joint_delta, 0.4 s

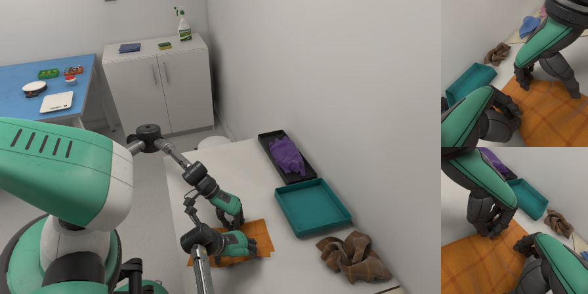R joints 105 44 -86 132 50 -81 80, 483 -28 16, 0 6 -100, 98 19 1, 87, tips 15 -6 124, 21 95 126, 4 98 125, -13 95 122, -27 96 106. L joints 88 57 -69 131 59 -65 46, 497 61 20, -1 -13 -99, -86 50 -6, 0, tips 17 -47 122, 23 -58 126, 5 -56 125, -13 -51 121, -27 -54 109. Torso joints 87. Base. Camera 374 -477 802, 16 76 -63, 97 -24 -5

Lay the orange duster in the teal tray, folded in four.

R498500500506499497505509t500496499i500503500m499506500r500503500l499504498 L500500500500500500500500t502482491i497515494m500506498r500499500l500499500 B500500500
